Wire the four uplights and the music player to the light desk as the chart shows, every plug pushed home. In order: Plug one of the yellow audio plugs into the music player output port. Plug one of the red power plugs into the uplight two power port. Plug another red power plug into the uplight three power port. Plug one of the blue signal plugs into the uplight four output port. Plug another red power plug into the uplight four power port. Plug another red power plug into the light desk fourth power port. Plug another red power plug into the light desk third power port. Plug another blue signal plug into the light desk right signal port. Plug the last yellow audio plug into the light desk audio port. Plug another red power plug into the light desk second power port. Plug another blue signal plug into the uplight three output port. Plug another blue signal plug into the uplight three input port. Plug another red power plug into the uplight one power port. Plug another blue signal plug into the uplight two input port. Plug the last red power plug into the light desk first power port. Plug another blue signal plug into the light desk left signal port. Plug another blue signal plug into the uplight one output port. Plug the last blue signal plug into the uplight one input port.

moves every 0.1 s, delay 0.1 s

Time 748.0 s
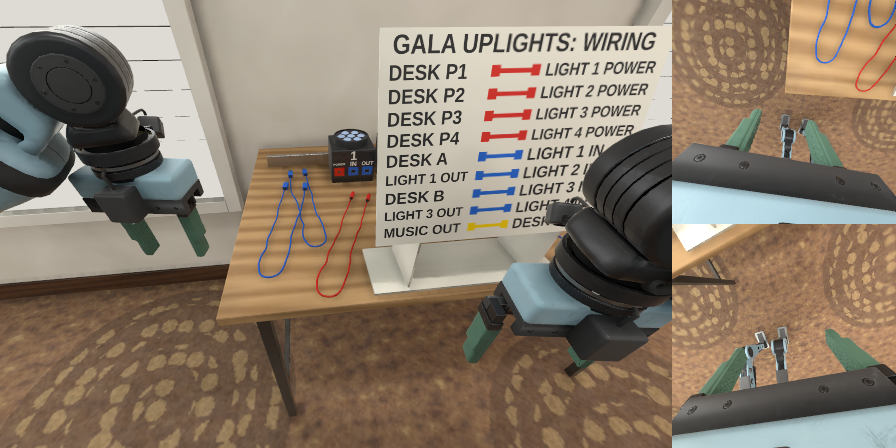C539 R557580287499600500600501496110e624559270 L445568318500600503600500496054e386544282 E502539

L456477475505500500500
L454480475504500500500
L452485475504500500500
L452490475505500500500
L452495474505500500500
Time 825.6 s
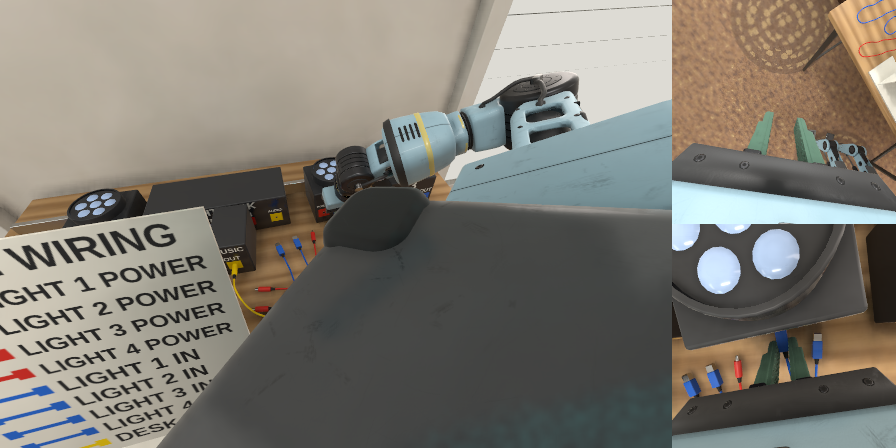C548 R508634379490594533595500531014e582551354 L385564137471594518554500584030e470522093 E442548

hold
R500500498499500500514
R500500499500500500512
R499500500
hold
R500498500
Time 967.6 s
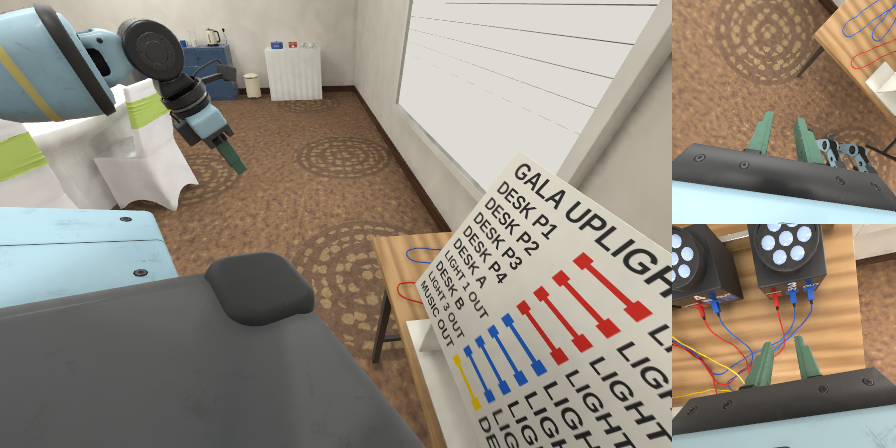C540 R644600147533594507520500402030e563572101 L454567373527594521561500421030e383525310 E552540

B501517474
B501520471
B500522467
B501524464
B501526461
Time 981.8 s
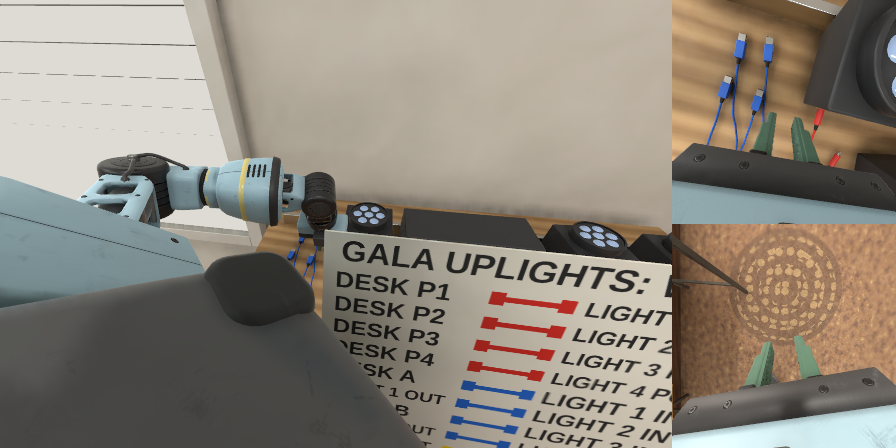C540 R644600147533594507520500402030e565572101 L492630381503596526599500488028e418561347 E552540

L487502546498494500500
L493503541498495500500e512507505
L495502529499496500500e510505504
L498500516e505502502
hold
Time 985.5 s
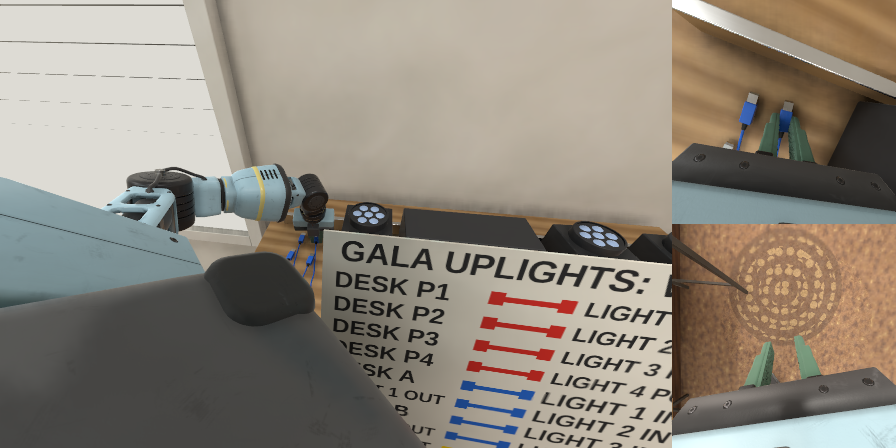C540 R644600147533594507520500402030e565572101 L487644402500597524600500497014e424568349 E552540

L496464471500502500500
L500467461500503500500
L506474455499503500500
L514484452498503500500
L521492452497504501500
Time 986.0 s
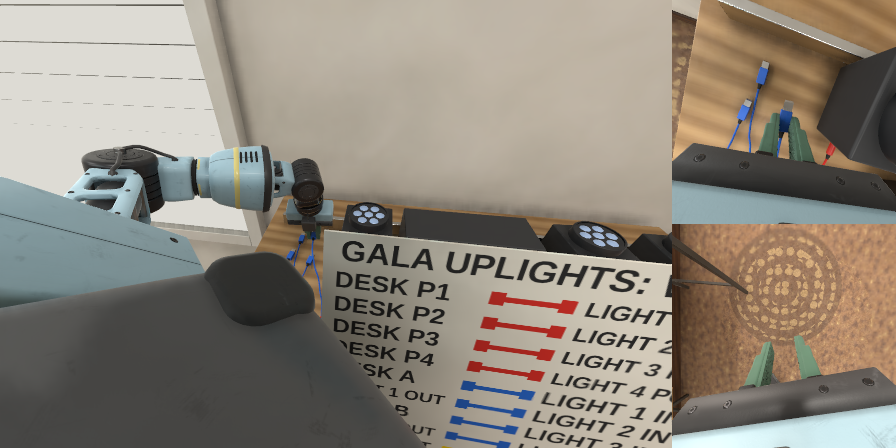C540 R644600147533594507520500402030e565572101 L488628384502597524600500493014e416558347 E552540

L526497452497504501500
L528498453497503500500e518515506
L529500454496502500500e523518507
L530501456495501501500e529523507
L531504458494498501500e534526506
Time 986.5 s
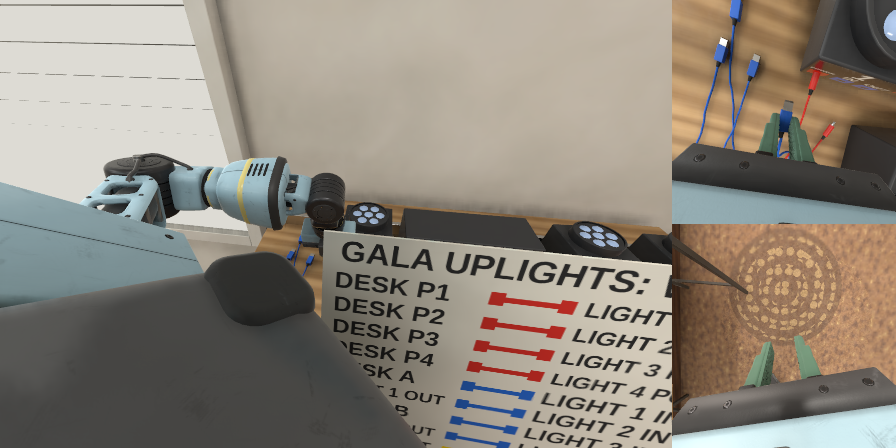C540 R644600147533594507520500402030e565572101 L502626358502598518599500488014e426567350 E552540

L533505460494496500500
L532506461493495500500
L532505462493494500500
L528506462494494500500
L524506461495494500500
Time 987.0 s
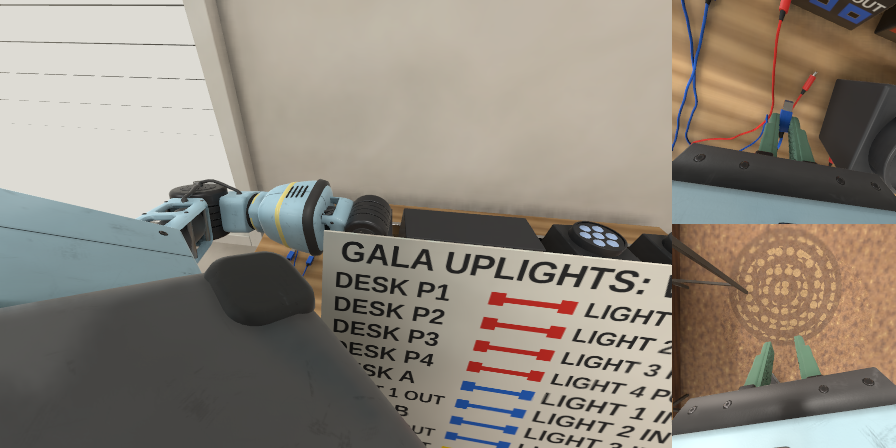C540 R644600147533594507520500402030e565572101 L520629337500600506600500496014e447581350 E552540

L519506462497495500500
L516506463498495500500
L518504469500496500500e529513493
L522502474502499500500e534504496
L527500483504502500500e537493500
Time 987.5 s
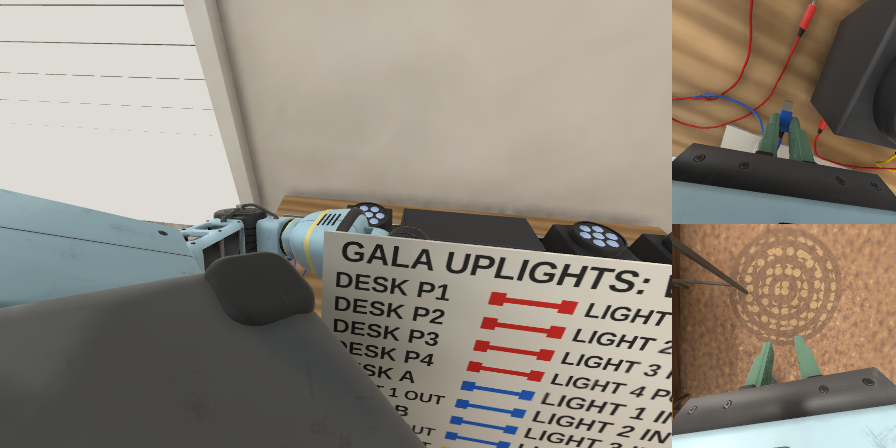C540 R644600147533594507520500402030e565572101 L530631318499600503600500505014e463589347 E552540

L530498491504503500500e536486501
L528497498505504500500e532489499
L524497501505504500500e525494497
L514499500
hold
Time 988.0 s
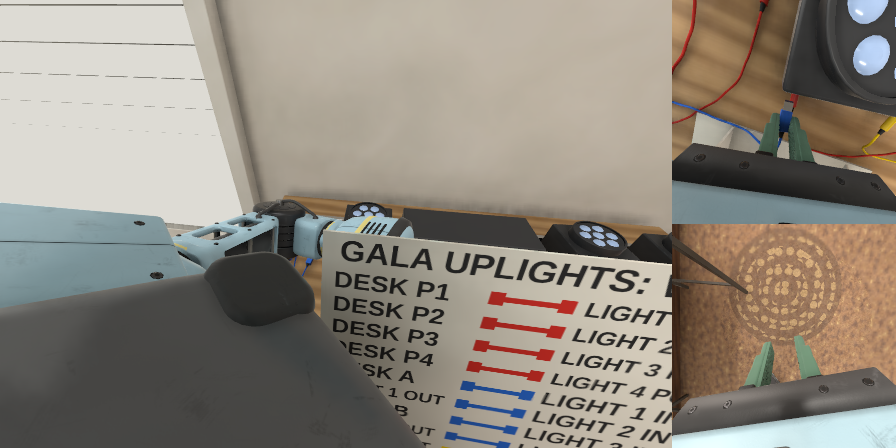C540 R644600147533594507520500402030e565572101 L544630315499599512600501499014e478584346 E552540

L500500500
hold
hold
hold
L509504502504500500500
L518508504507500500500
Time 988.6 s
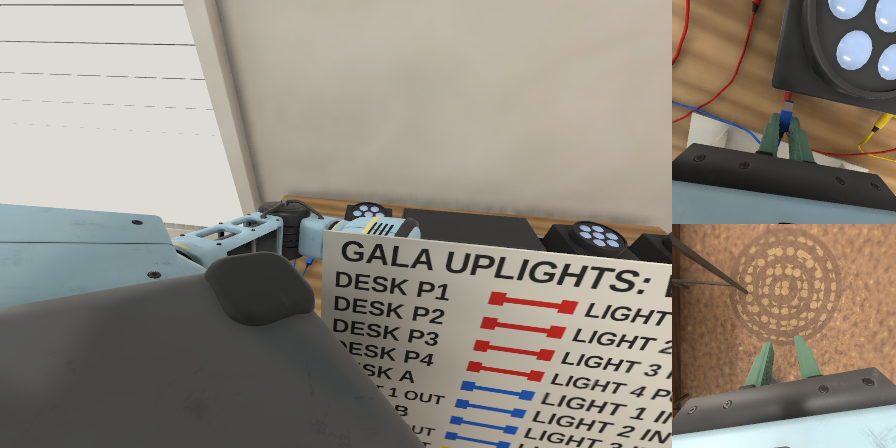C540 R644600147533594507520500402030e565572101 L545630315500599512600500499014e480584345 E552540

L522511504508499500500
L521512504508499499500
L516514504
L510514505502500500500
L505510505501500500500
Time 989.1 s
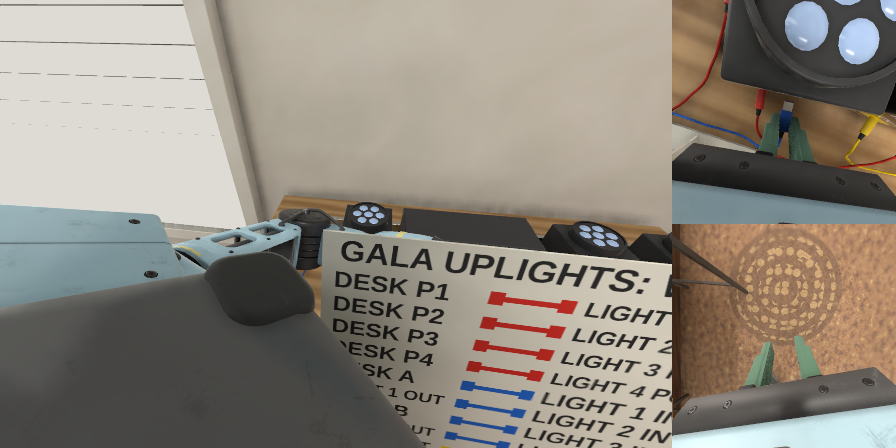C540 R644600147533594507520500402030e565572101 L555637317500597524600500500014e488587341 E552540

L502503505
L500500506
L499500506
L500501505
hold
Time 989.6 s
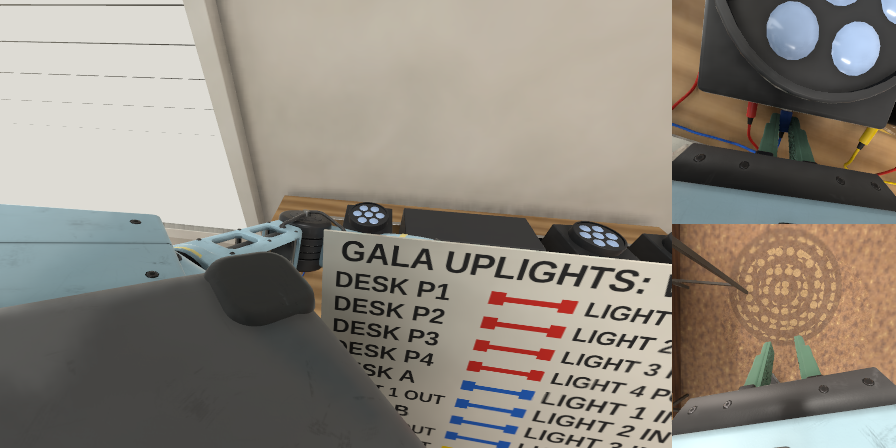C540 R644600147533594507520500402030e565572101 L556639320500597525600500500014e487586342 E552540

hold
hold
L500500505
L500500508
L500500511
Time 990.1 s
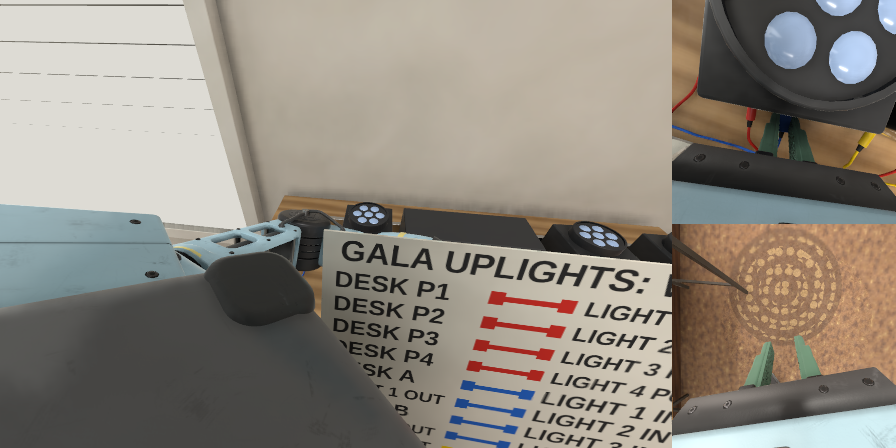C540 R644600147533594507520500402030e565572101 L556639321500597524600500499014e487586342 E552540

L500500512
L500500512
hold
hold
L501500503
L501500499
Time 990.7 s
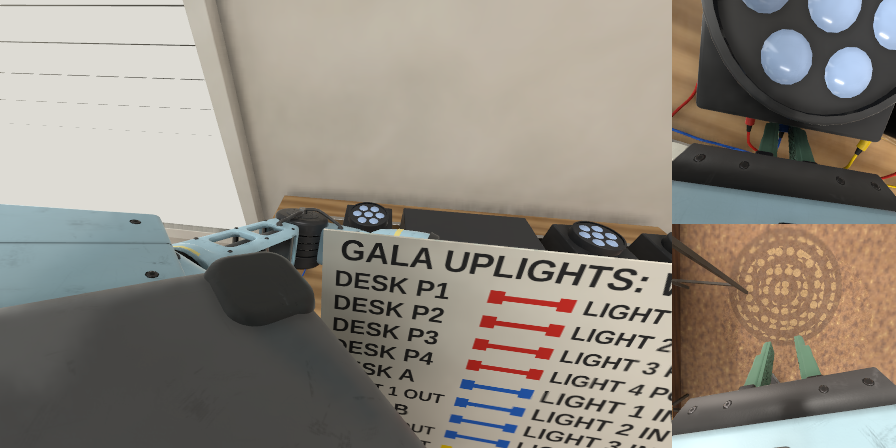C540 R644600147533594507520500402030e565572101 L555639322500597523600500499014e486586343 E552540

L500500498
L500500498
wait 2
L500500499500500500514
L500500500500500500512
hold
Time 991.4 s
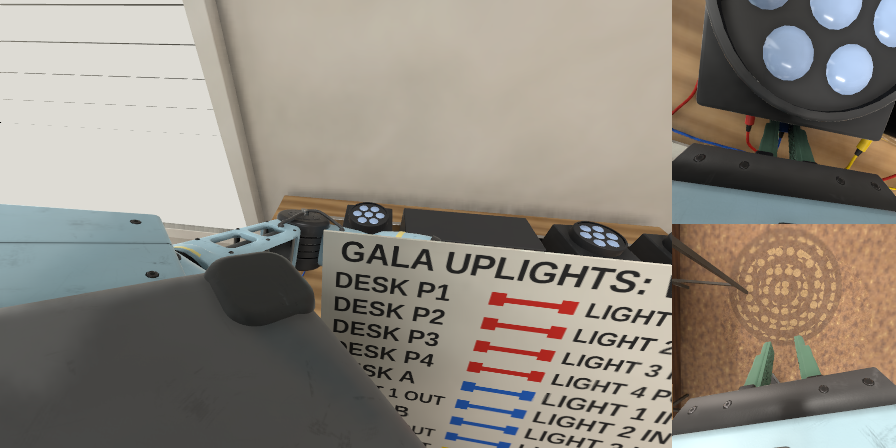C540 R644600147533594507520500402030e565572101 L556639322500597525600500500014e487586342 E552540

L500498499
L500486496499500500500e502492503
L500470492497500500500e504485506
L499456489492500500500e504472511
L498451490487500500500e501462515
L500449502486500500500e496464515
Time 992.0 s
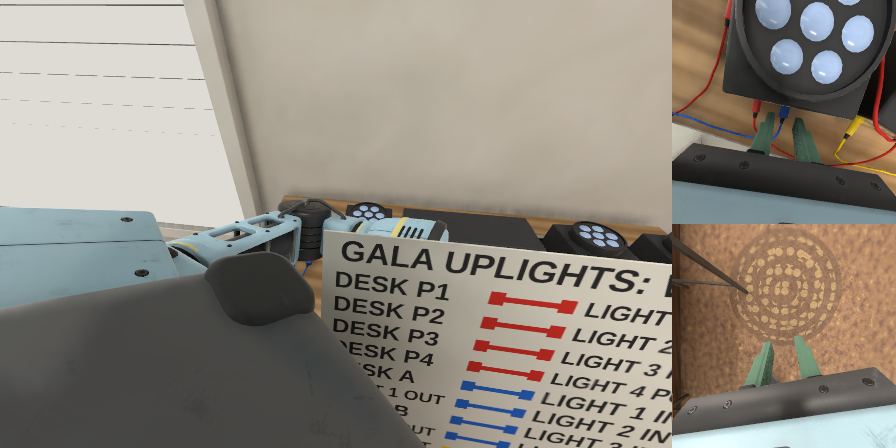C540 R644600147533594507520500402030e565572101 L555625318500598517600500500026e488575346 E552540

L501455516487500500500e491475512
L501467534489500500500e487482510
L502479547493500500514
L500493554496500500500
L498502555497500500500
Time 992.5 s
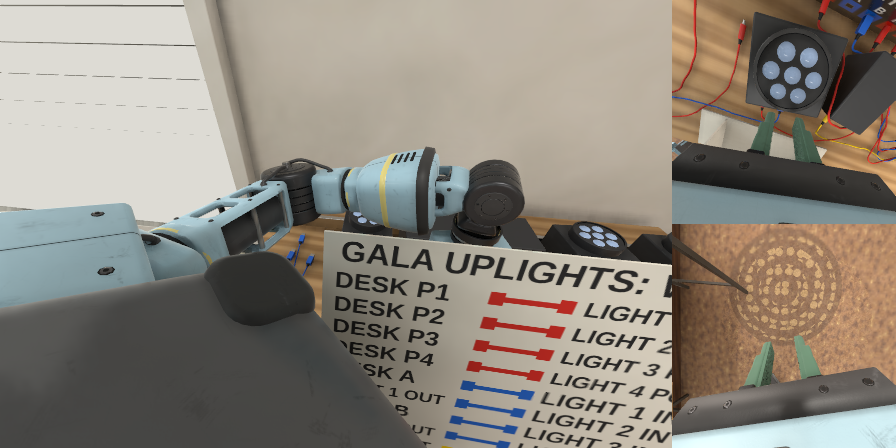C540 R644600147533594507520500402030e565573101 L556607334500600499600500500033e482566351 E552540

L496508555498500500500
L495510553498500500500
L496509545
L497507533
L499504518500500500500
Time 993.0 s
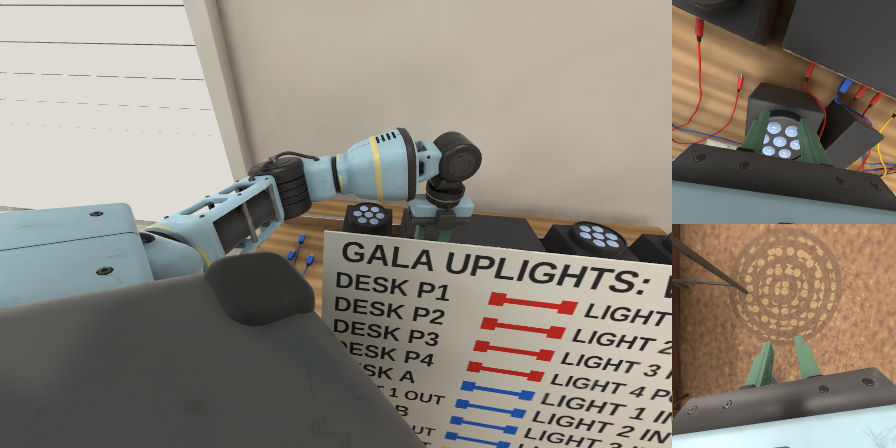C540 R644600147533594507520500402030e565572101 L554611360500600495600500500040e479565352 E552540

hold
hold
hold
hold
L500512499
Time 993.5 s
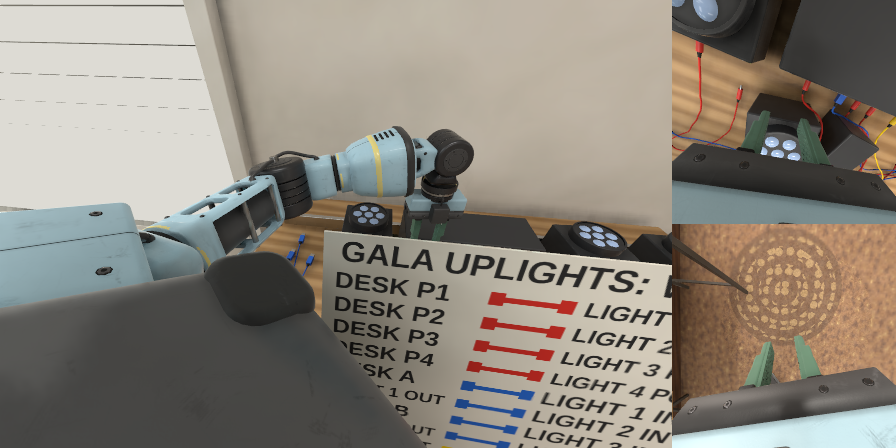C540 R644600147533594507520500402030e565572101 L554612363500600495600500500040e479565352 E552540

L499525497
L499534497e497512499
L500535499e498511498
L500535499
L501532497
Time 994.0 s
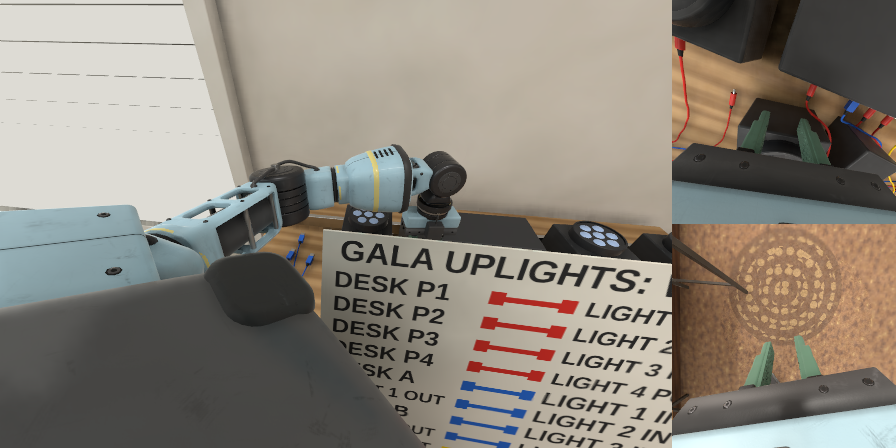C540 R644599147533594507520500402030e565572101 L554626362500600495600500500040e478571351 E552540

L501521494
L501507491501501500500
L502501490501503500500
L503501487499505500500
L504501483498506500500
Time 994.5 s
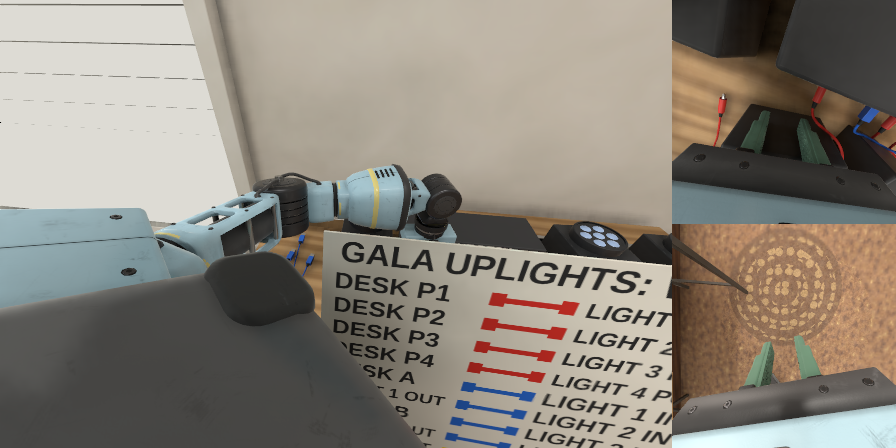C540 R644599147533594507520500402030e565572100 L554633360500600497600500499040e478574350 E552540

L504501481498506500500
L504501480498507500500
L504500483499506501500
L504500484499506501500
L503500484498506500500
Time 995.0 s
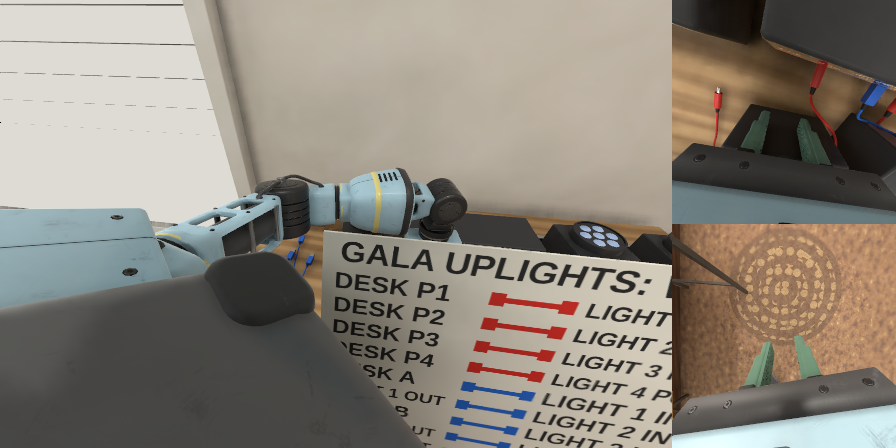C540 R644599147533594507520500402030e565572100 L556633356500600497600500492040e479575349 E552540

L502500485
hold
hold
hold
L500501492498502501500
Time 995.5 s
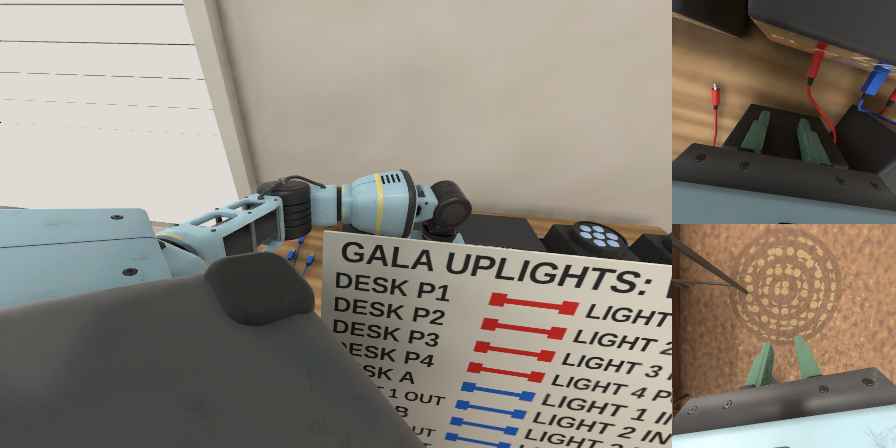C540 R644600147533594507520500402030e565572101 L556633354500600496599499489040e480575349 E552540

L500500493498502501487
L498497500
L493493507499503500500
L478491514501504500500
L464491517502504499500
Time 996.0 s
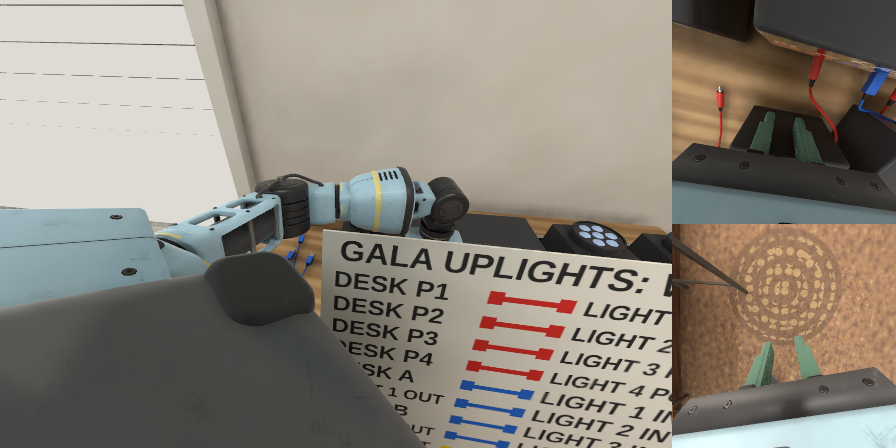C540 R644600147533594507520500402030e564572101 L552631357500600496599500485027e476574351 E552540

L456493516502505499500e455490512
L455493512502507499500
L461496500502510497500
L468500487502513496500
L474505479502515495500
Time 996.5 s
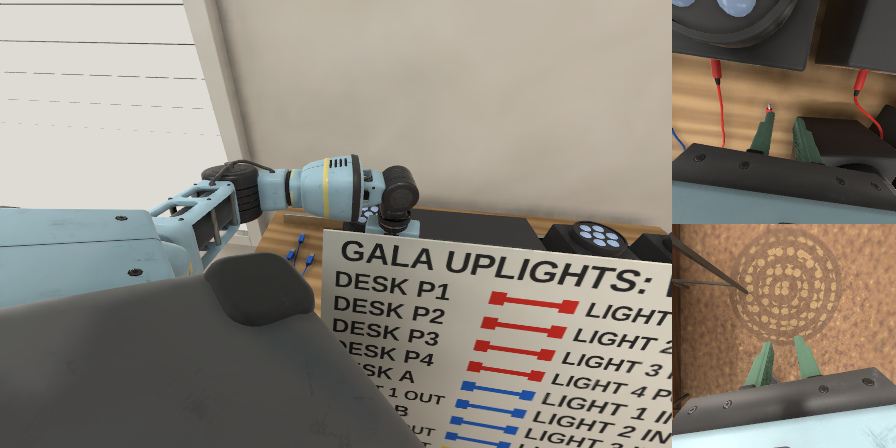C540 R644599147533594507520500402030e565572101 L531628359504600500595496470027e452569355 E552540

L480506476501516495500
L485505478500513496500
L490504482500510497500
L494502490
L498501497499502499500
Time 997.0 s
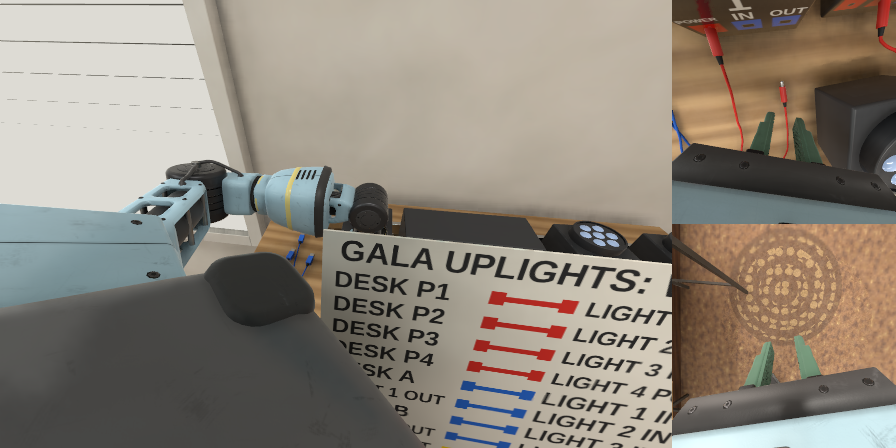C540 R644599147533594507520500402030e565572101 L523630349511599500586490450027e441569354 E552540

hold
hold
hold
L502504502500495500500
L503509504500491500500
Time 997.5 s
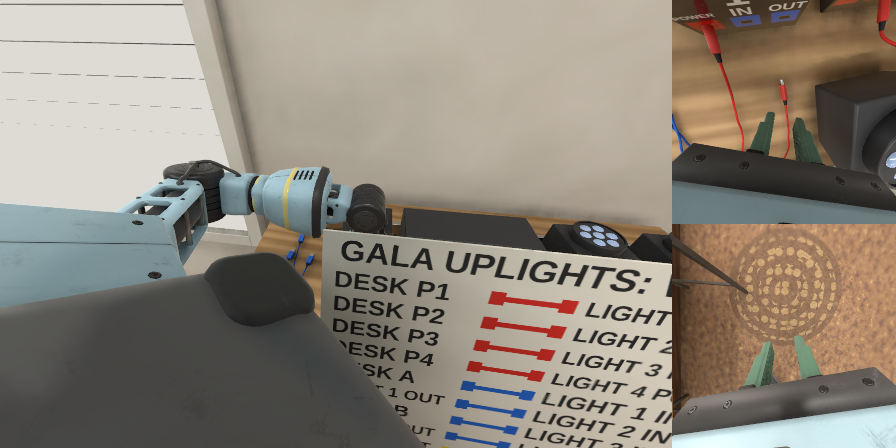C540 R644599147533594507520500402030e565572101 L524631349512599499587489452027e440569353 E552540

L504514506500488501500
L505516507499485501500
L505517507499484500500
L505518507500485500500e507505499
L504520506500488500500
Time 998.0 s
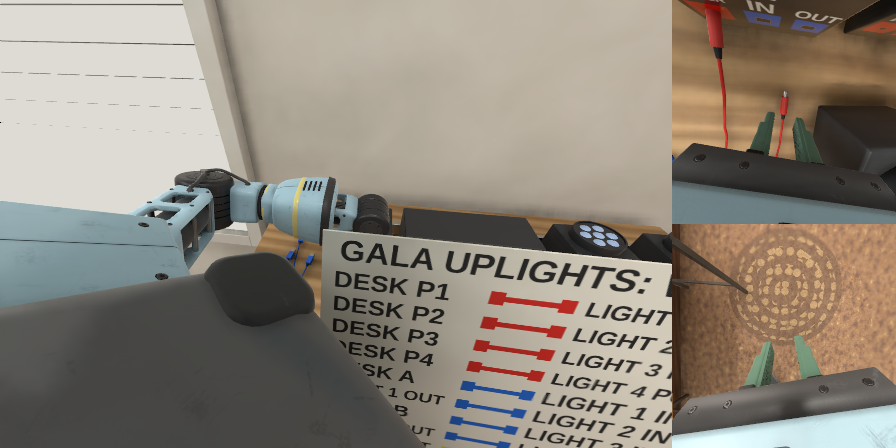C540 R644599147533594507520500402030e565572101 L526639352511599501596490474027e443572353 E552540

L504521505500491500500
L501518502500495500500
L500512500
L500506500
hold
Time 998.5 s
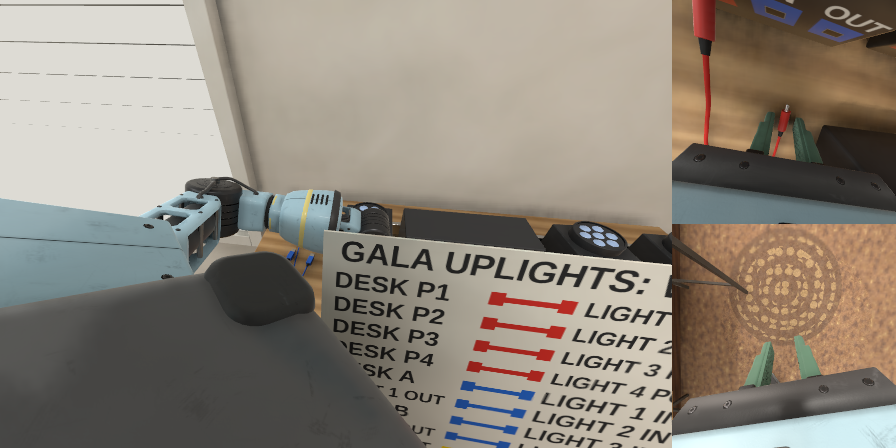C540 R644600147533594507520500402030e565572101 L527647354511599503598490485027e446576352 E552540

hold
hold
L500502500499500500473
hold
L500501500500500499500
hold
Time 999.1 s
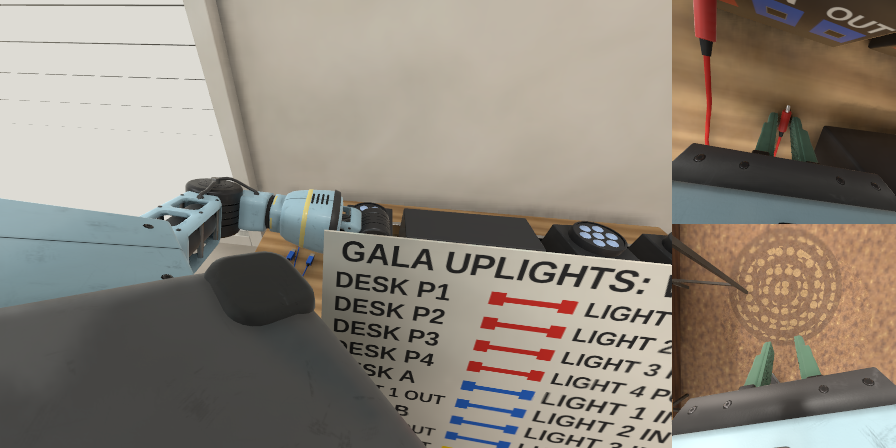C540 R644600147533594507520500402030e565572101 L527647354510599502598490485011e446576352 E552540

hold
hold
hold
L501488500
L502476502500500501500
L506467512501499503500
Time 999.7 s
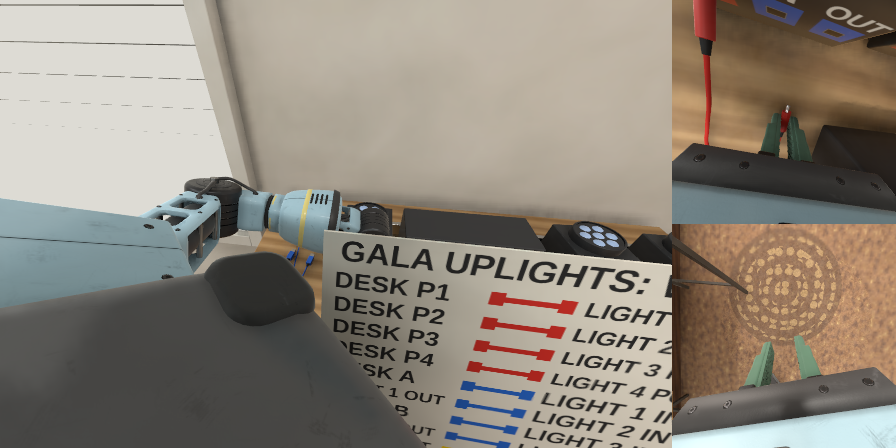C540 R644600147533594507520500402030e565572101 L527644354511599502598490485011e446574353 E552540

L512468520501499505500
L523476523500500506500
L530487521500500505500
L530494517501500504500
L523497513501500503500e530497499
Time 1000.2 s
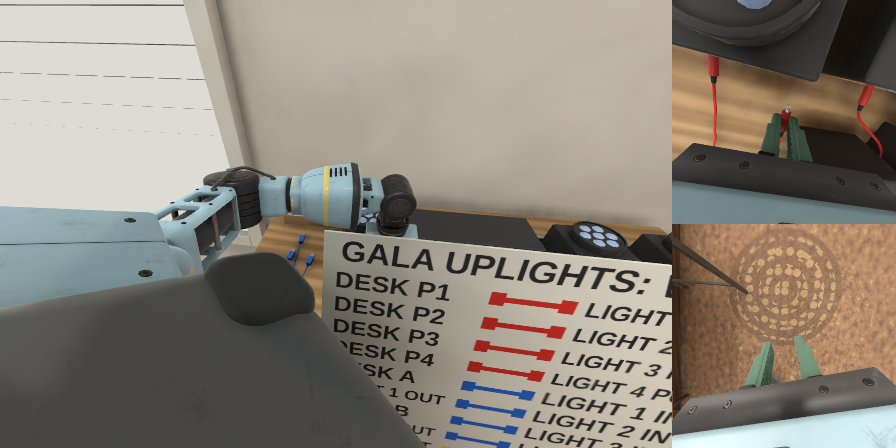C540 R644600147533594507520500402030e565572101 L536632363503600502599497486011e458573354 E552540

L513498507
hold
L500500500
hold
hold
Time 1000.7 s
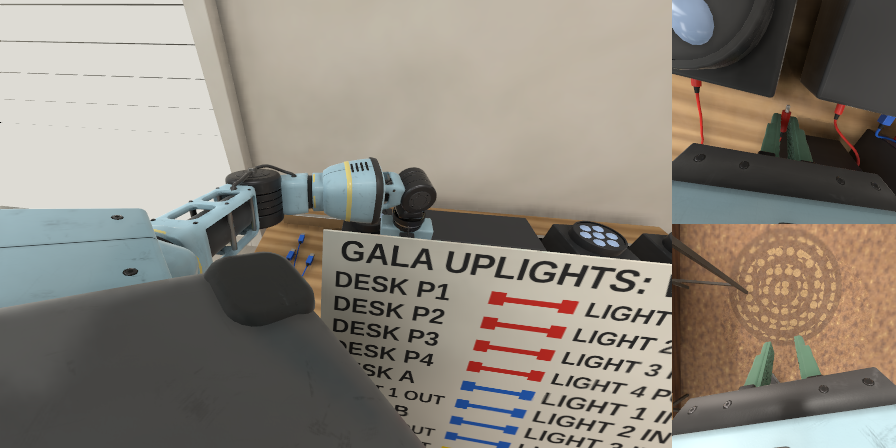C540 R644599147533594507520500402030e565572101 L542631367500600503599500486011e466572353 E552540

L513507503
L525513506
L526518506
L519518507
L510512506
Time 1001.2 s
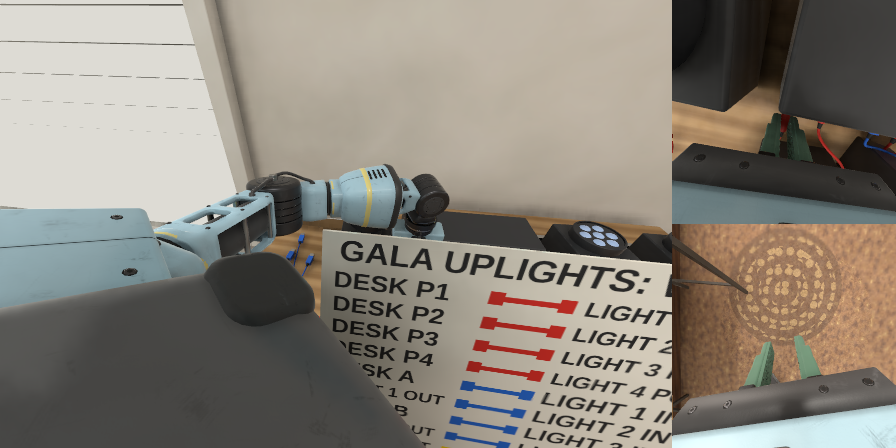C540 R644599147533594507520500402030e564572101 L552638369500600503599501486011e477575350 E552540

L504504506
L501500506
L501500506
hold
hold
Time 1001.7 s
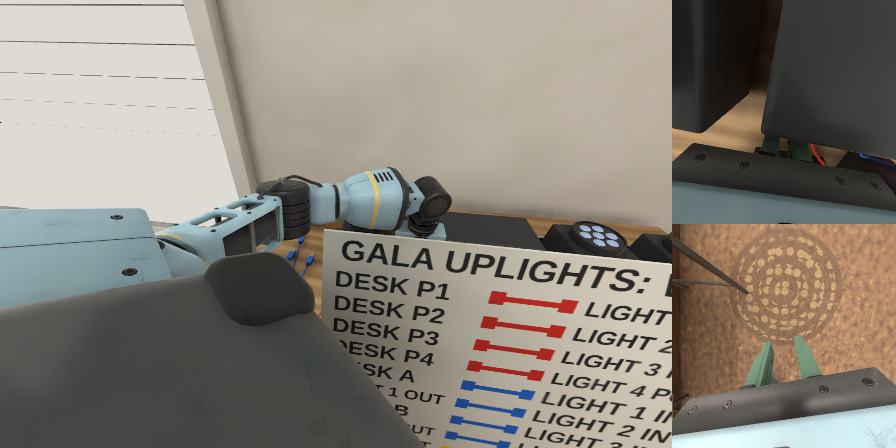C540 R644599147533594507520500402030e565572101 L553639372500600503599500486011e479575350 E552540

hold
L501501505
L501501508
L502501509
L502501511
hold
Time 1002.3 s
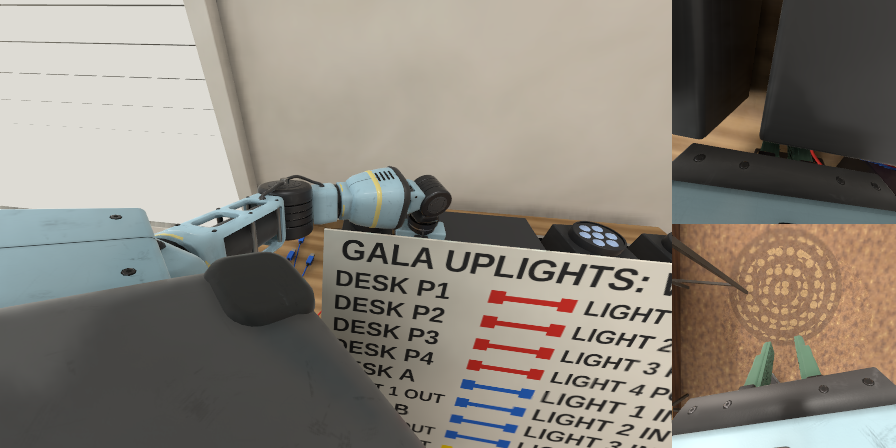C540 R644599147533594507520500402030e565572101 L553639374500600503599501486011e480575350 E552540

L501501507
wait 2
L500501503
L500501499
L500501498
hold
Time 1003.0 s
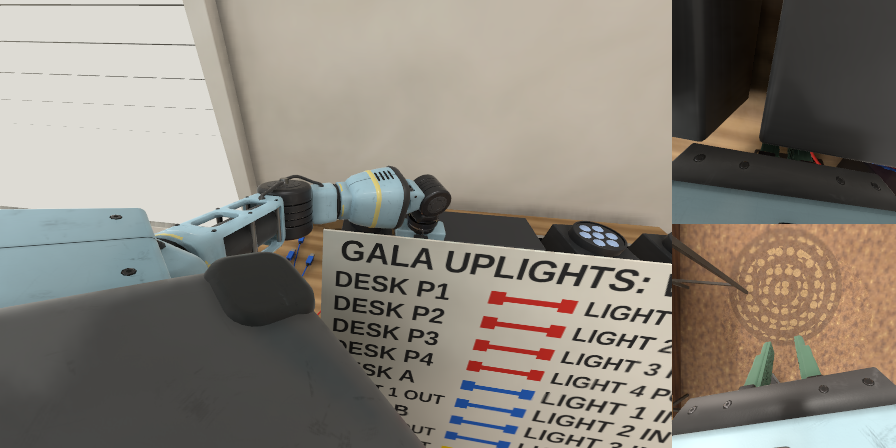C540 R644599147533594507520500402030e565572101 L553639373500600504599500486011e479575349 E552540

hold
L500501500500500500514
L500501501500500500512
hold
L500497500
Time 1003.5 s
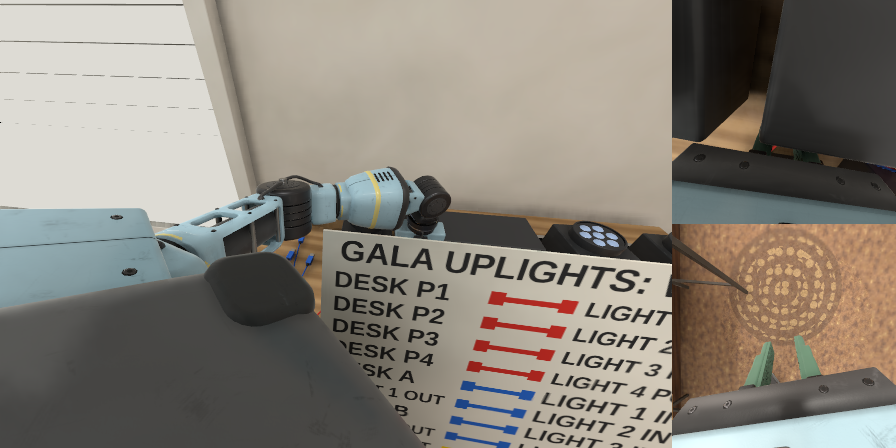C540 R644599147533594507520500402030e565572101 L553639373500600504599500486023e480575349 E552540

L497488496
L492479492
L478478488e472490510
L463483488500500500508e459490511
L454491494500501500500
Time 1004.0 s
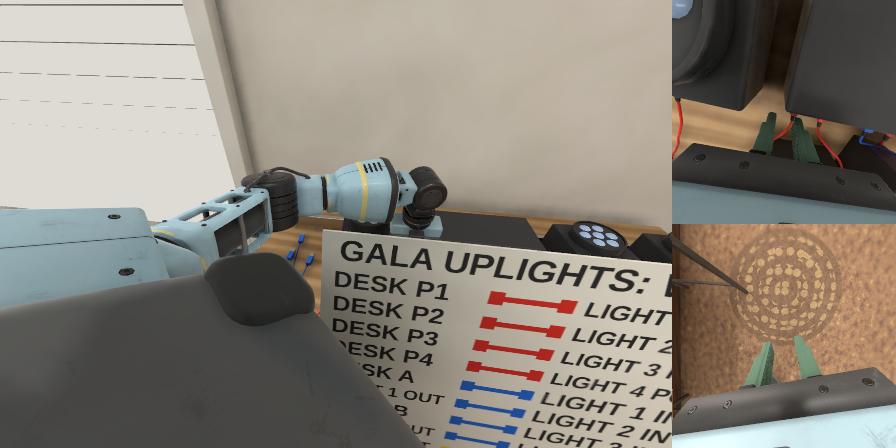C540 R644600147533594507520500402030e565572101 L544631369501600505599500486024e468571353 E552540

L450498500499503500500
L449502504499504501500
L449502507500504501500
L450501507500504500500
L451501507500504500500
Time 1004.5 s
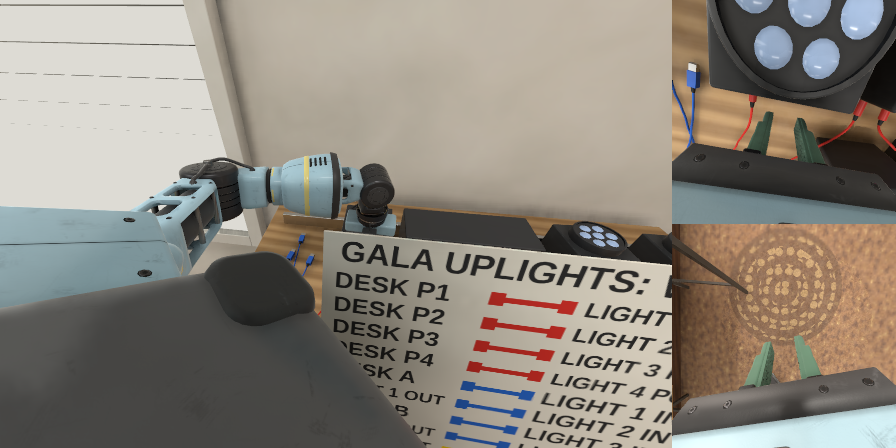C540 R644600147533594507520500402030e565572101 L517630371501600505598500480031e442567354 E552540

L450502507500504500500
L450502507500504500500
L450502507500504500500
L452501507500503501500
L460501506500503501500
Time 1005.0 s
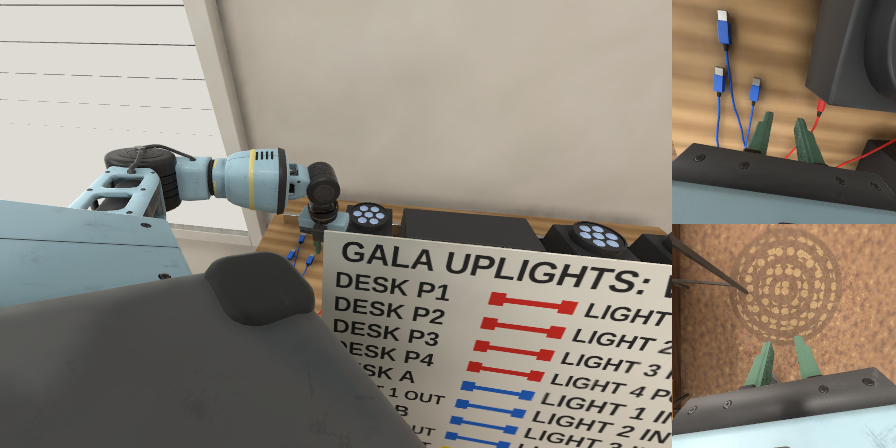C540 R644600147533594507520500402030e565573101 L491631375501600505596500473031e419558348 E552540

L472501504500502500500
L485501502500501500500
hold
hold
hold
hold
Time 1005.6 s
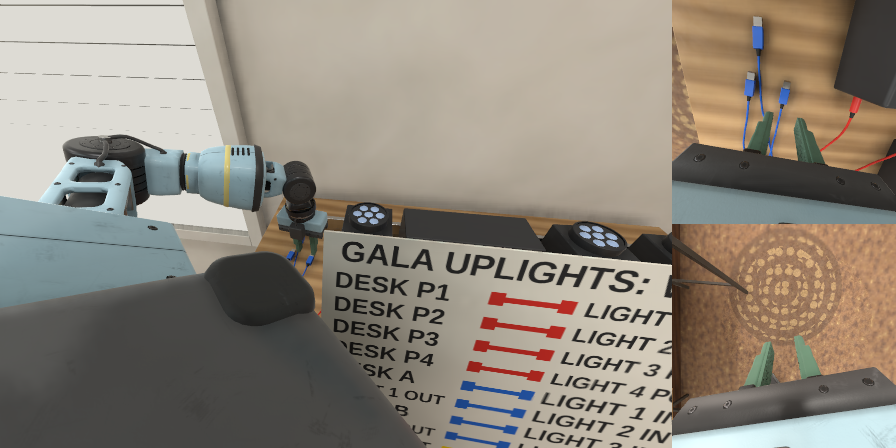C540 R644600147533594507520500402030e565572101 L483631376501600505596500471031e414554346 E552540

L500512505
L500526510500499500500
L501534511
L501533509500499500500
L500525505
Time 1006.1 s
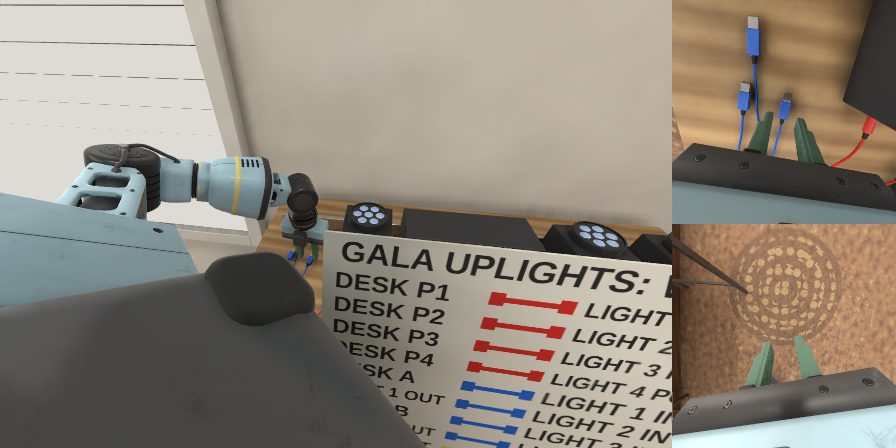C540 R644600147533594507520500402030e565572101 L483644380501600505596500472031e418559348 E552540

L500516502
L500507500
L500502500
hold
hold
L500502500500500500469
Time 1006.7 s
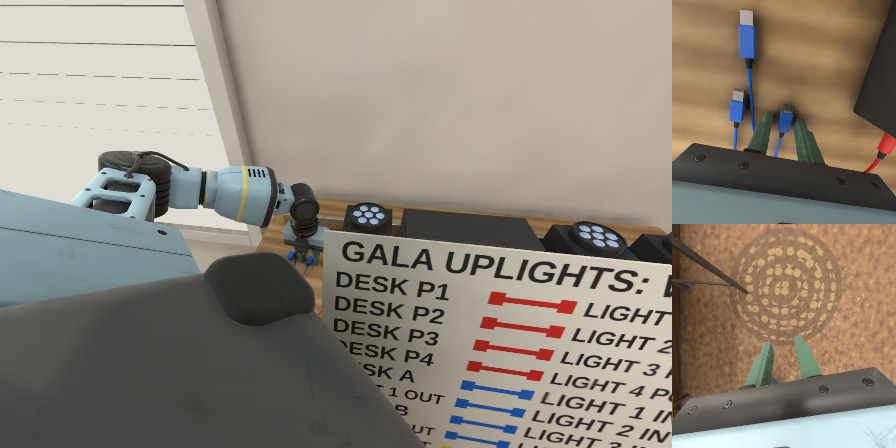C540 R644600147533594507520500402030e565572101 L483648381501600505596500472031e419561348 E552540

hold
hold
hold
hold
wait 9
L502488497500499500500
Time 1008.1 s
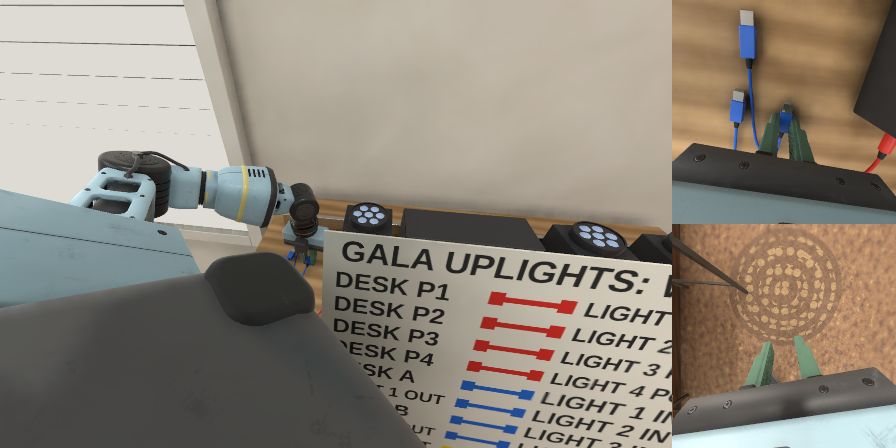C540 R644600147533594507520500402030e565572101 L483648381501600505596500472014e419561348 E552540

L504474494500498500500
L513463489501496500500
L523464482500494500500
L535473481500494500500e517503508
L545484484500496500500
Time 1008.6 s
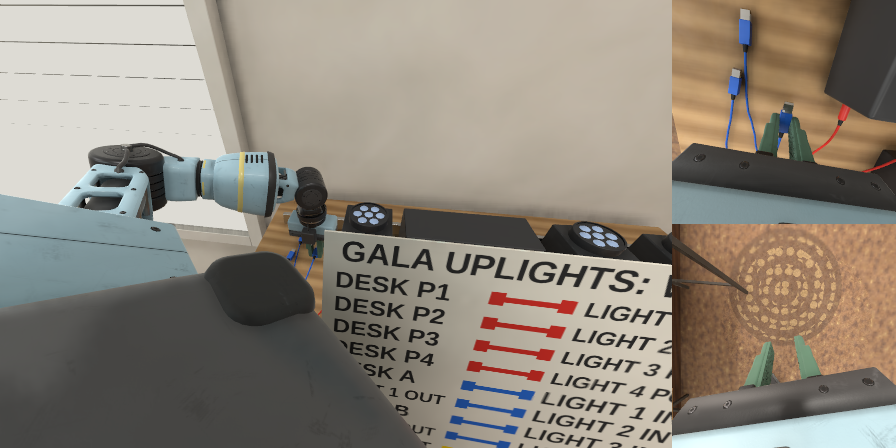C540 R644600147533594507520500402030e565572101 L491633375501600506598500479014e418558348 E552540

L551492489500497500500
L553497491
L554499492500498500500
L554500492500498500500
L554500492
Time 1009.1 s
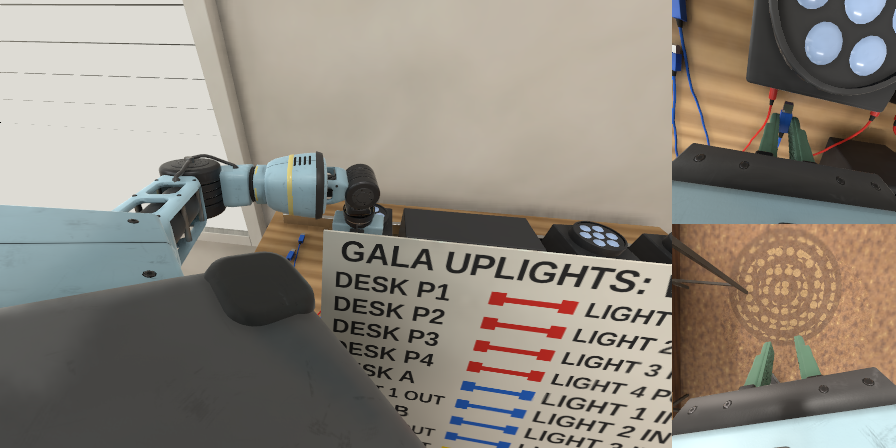C540 R644599147533594507520500402030e565572101 L521630368500600505599501484014e445568354 E552540

L553501493500499499500e550508501
L551501494
L550501495500499500500
L548502497
L546503499
